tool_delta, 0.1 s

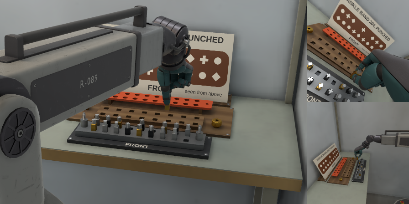R 50 502 1153, 1 100 3, 21 -3 98, 0, tips 16 42 121, 16 65 122, 6 34 77, -8 28 65, -17 31 57. Base. Camera 604, 1 41 91, 100 -3 0

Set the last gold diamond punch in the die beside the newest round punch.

R461467504500500501501t501510496i501492498m501499496r499501498l500500501
